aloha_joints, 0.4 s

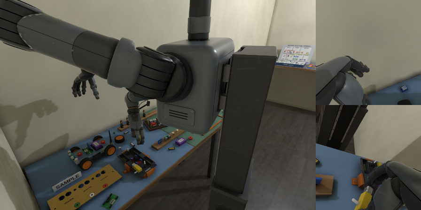R joints 23 40 -48 114 79 -85 -74, 363 -62 83, 0 0 -100, -68 74 0, 55, tips 17 11 124, 27 82 125, 6 83 125, -13 42 57. L joints 107 52 -100 96 -105 59 -106, 588 28 327, 0 0 -100, -100 0 0, 96, tips 17 13 122, 29 -106 123, 6 -107 125, -18 -107 121. Torso joints 786. Base. Camera -131 533 632, 48 -77 -42, -86 -52 -4
[1.860, 0.907, -1.737, 1.677, -1.828, 1.022, -1.847, 1.00, 0.017, 0.013, 0.122, 0.029, -0.106, 0.123, 0.006, -0.107, 0.125, -0.018, -0.107, 0.121, 0.397, 0.698, -0.831, 1.985, 1.378, -1.484, -1.297, 0.58, 0.017, 0.011, 0.124, 0.027, 0.082, 0.125, 0.006, 0.083, 0.125, -0.013, 0.042, 0.057, 0.786, 0.000, 0.000, 0.000]

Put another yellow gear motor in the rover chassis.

[1.860, 0.908, -1.737, 1.678, -1.828, 1.021, -1.847, 1.00, 0.017, 0.013, 0.122, 0.029, -0.106, 0.123, 0.006, -0.107, 0.125, -0.018, -0.107, 0.121, 0.526, 0.601, -0.926, 1.901, 1.421, -1.606, -1.449, 0.42, 0.019, 0.035, 0.120, 0.026, 0.071, 0.124, 0.006, 0.069, 0.122, -0.013, 0.041, 0.057, 0.786, 0.000, 0.000, 0.000]
